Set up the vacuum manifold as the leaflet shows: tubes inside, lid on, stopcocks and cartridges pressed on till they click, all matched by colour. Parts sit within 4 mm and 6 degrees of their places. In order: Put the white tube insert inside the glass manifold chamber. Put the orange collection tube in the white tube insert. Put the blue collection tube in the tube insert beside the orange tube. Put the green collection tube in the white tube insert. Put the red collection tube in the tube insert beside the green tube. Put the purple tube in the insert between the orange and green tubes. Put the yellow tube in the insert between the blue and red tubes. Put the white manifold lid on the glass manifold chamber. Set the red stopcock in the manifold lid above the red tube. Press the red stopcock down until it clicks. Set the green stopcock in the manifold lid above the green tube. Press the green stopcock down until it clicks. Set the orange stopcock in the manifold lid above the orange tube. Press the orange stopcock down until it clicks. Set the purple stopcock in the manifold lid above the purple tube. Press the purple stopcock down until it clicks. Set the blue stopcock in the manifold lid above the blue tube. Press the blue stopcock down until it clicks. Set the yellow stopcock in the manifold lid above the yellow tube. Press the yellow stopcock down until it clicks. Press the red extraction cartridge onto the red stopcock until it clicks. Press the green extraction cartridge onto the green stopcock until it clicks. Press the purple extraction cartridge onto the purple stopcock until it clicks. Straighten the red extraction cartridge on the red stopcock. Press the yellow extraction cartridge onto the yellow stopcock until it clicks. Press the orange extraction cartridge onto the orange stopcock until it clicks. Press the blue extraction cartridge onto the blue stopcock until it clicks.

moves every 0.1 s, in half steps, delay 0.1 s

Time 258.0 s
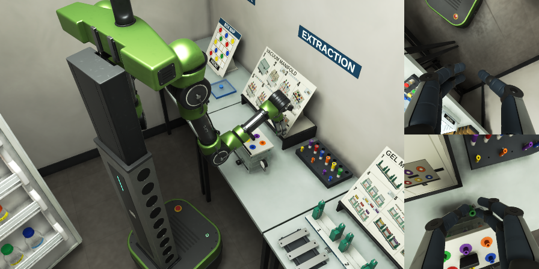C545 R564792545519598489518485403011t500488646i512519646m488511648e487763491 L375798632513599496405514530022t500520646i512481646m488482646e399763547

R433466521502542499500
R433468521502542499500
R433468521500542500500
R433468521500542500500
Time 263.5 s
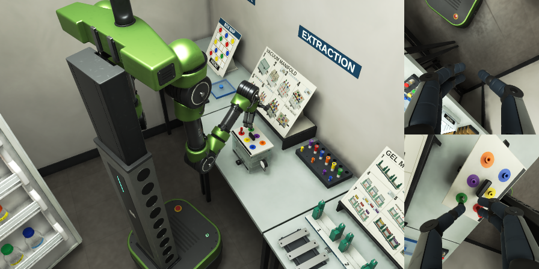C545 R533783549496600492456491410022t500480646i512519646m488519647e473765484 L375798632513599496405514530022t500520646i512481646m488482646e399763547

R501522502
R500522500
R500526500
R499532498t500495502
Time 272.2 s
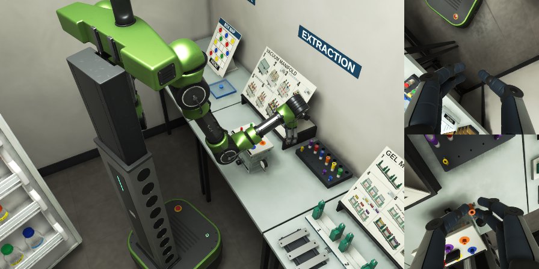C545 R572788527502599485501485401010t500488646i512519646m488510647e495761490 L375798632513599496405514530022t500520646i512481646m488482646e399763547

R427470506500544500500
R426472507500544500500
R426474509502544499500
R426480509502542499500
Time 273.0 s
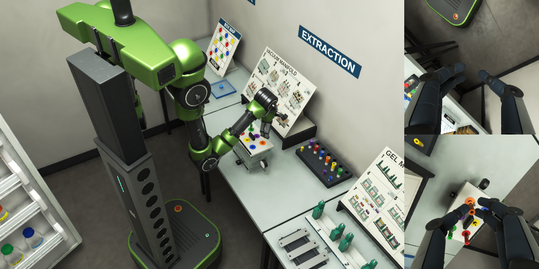C545 R548782530496599487453487413010t500488646i512519646m488510647e475765484 L375798632513599496405514530022t500520646i512481646m488482646e399763547

hold
hold
hold
hold
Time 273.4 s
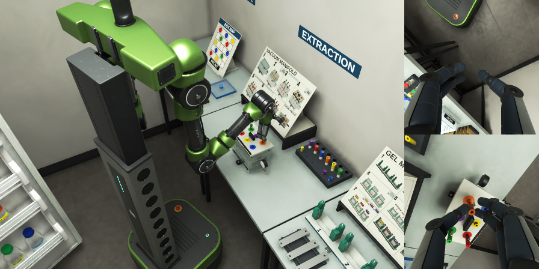C545 R547784530495599487451486414010t500488646i512519646m488510647e474765483 L375798632513599496405514530022t500520646i512481646m488482646e399763547

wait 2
R499506498497500497500
R500514500494500496500
R498518501
R497518499
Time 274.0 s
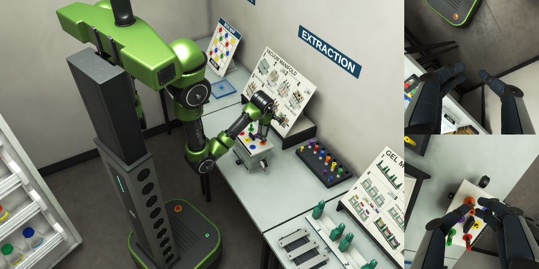C545 R547786530497599485451485414010t500488646i512519646m488510647e473765483 L375798632513599496405514530022t500520646i512481646m488482646e399763547

R497512499499500498500
hold
hold
R499500498
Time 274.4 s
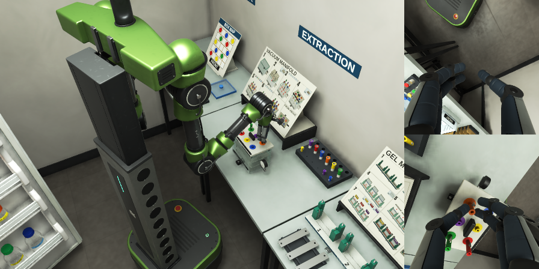C545 R547788530497599484451485414010t500488646i512519646m488510647e473765482 L375798632513599496405514530022t500520646i512481646m488482646e399763547

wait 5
R499500498
hold
hold
Rt500500499m500499500
Rt500499500m500499500
Rt500498500i500502500m500501500
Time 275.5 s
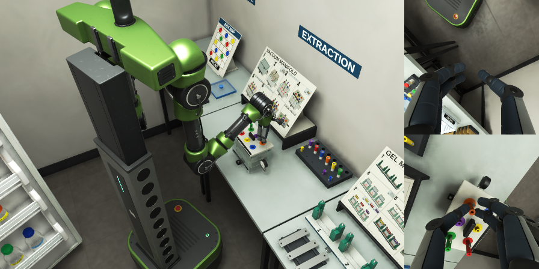C545 R547788530497599484451485414011t500487646i512519646m488511648e473765482 L375798632513599496405514530022t500520646i512481646m488482646e399763547

R499498498t500497500i500503500m500503500
R499484498t500496500i500505500m500504500
R497468497t500493500i500505500m500509499
R491462488504500500500t500495500i500502500m500507499
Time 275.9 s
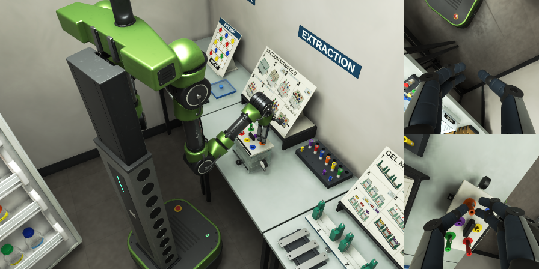C545 R547787530497599484451485414018t500484646i512523646m488514648e473765483 L375798632513599496405514530022t500520646i512481646m488482646e399763547

R484468480510500503500i500498500
R480480475514502503500i500495500m500501500
R481490477514502503500
R486496486
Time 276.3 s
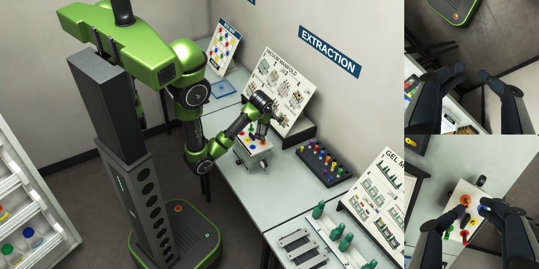C545 R545782527496599490450490414024t500480646i512521646m488519647e470765481 L375798632513599496405514530022t500520646i512481646m488482646e399763547

hold
hold
R499500498
hold
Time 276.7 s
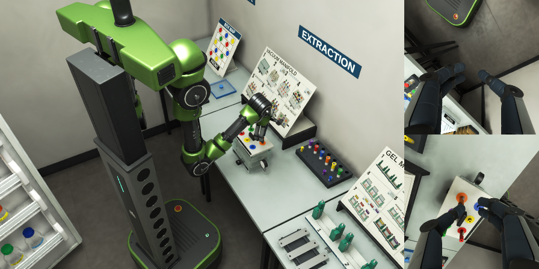C545 R544781526495600493450492414023t500480646i512519646m488519647e469765481 L375798632513599496405514530022t500520646i512481646m488482646e399763547

hold
hold
R497508499
R497518499
R498524501
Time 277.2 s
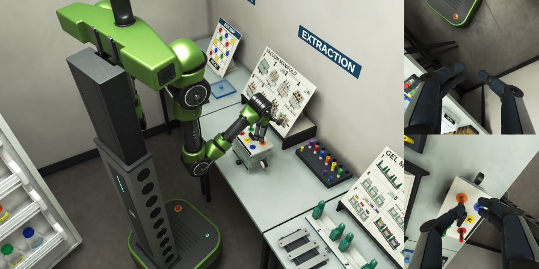C545 R544782526495600493450491414023t500480646i512519646m488519647e469765480 L375798632513599496405514530022t500520646i512481646m488482646e399763547

R501522502
R501522502
R500528500
R500534500
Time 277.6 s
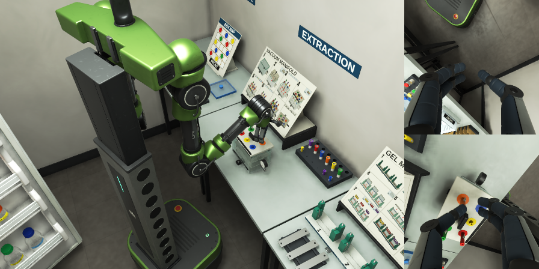C545 R544785527496600494450493414018t500484644i512519646m488519647e468765480 L375798632513599496405514530022t500520646i512481646m488482646e399763547

R500536500t500493503
R499536496t500491504
Rt500488506
Rt500486507
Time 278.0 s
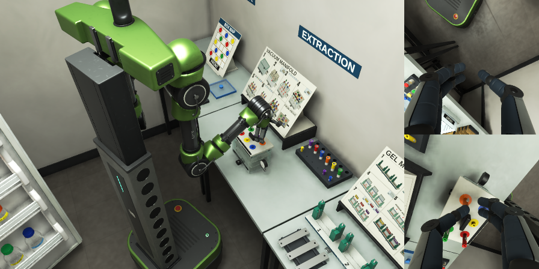C545 R545786528498600495450494414014t500488641i512519646m488519647e468765480 L374798632513599496405514530022t500520646i512481646m488482646e399763547

Rt500484507
Rt500482508
R495530491t500481508
R494514489t500479508
R493494488t500478508
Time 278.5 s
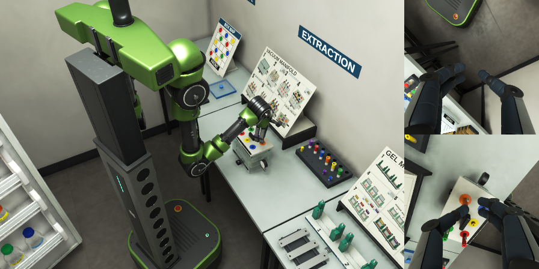C545 R544785527498600495450494414018t500485644i512519646m488519647e468765480 L374798632513599496405514530022t500520646i512481646m488482646e399763547

R498472488493494505500t500479507
R506456493494488502500
R528464489496478500500t500496500
R547486484495468498500t500510496
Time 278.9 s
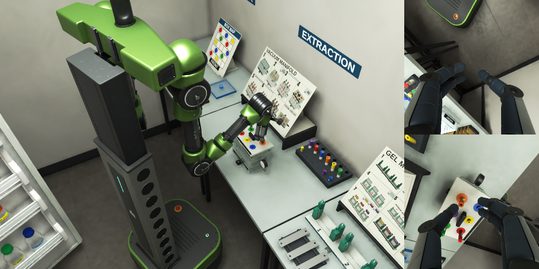C545 R546779525497600492456491411037t500465650i512519646m488519647e472765482 L375798632513599496405514530022t500520646i512481646m488482646e399764547

R560512477493460498500t500514496
R564528476495458498500t500511497
R566536477495458498500t500506498
R564538478496458495500
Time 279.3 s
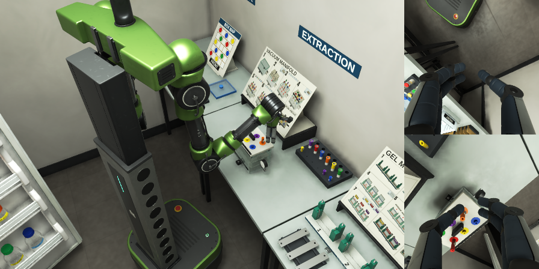C545 R557783521500599488480488403023t500479646i512519646m488519647e481764485 L375798632513599496405514530022t500520646i512481646m488482646e399764547

R562538478496458495500
R562538478496458495500
R564538478496458495500
R562538477496458495500
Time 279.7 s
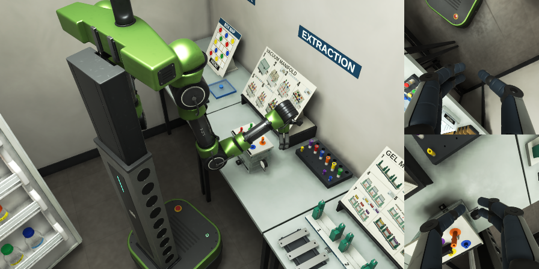C545 R569790518507599486506486401022t500480645i512519646m488519647e489763486 L375798632513599496405514530022t500520646i512481646m488482646e399763547

R564538476496458495500
R564536478497458493500
R564534478497458493500
R564532478497458493500
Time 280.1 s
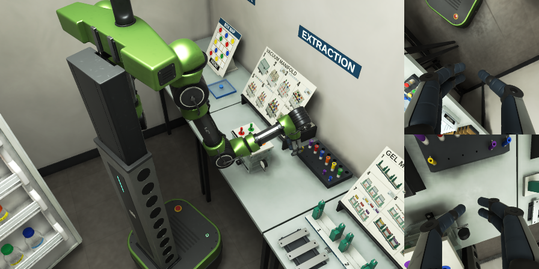C545 R581797514514598487531483406022t500480645i512519646m488519647e497761487 L375798632513599496405514530022t500520646i512481646m488482646e399763547

R565530475498458494500
R567528474498458494500
R567526474498458494500
R568526476499458492500
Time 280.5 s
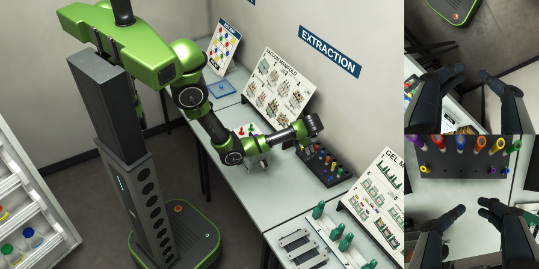C545 R594803509520597490554481418022t500480645i512519646m488519647e508757487 L375798632513599496405514530022t500520646i512481646m488482646e399763547

R568524476499458492500
R570522476500458494500
R568518476500458494500
R564518476500460494500
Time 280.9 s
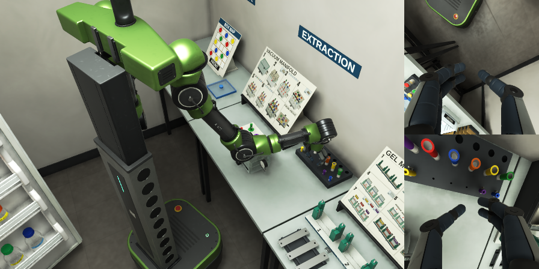C545 R607807505525597496572478435022t500480645i512519646m488519647e519751487 L375798632513599496405514530022t500520646i512481646m488482646e399763547

R550518481500466494500
R536516487500476496500
R518510491501486497500
hold
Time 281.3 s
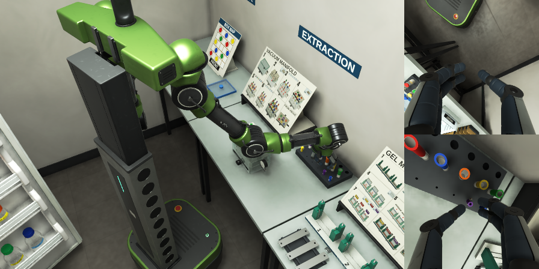C545 R615811503528596501582476448022t500480645i512519646m488519647e527746486 L375798632513599496405514530022t500520646i512481646m488482646e399763547

hold
R498498501
hold
hold
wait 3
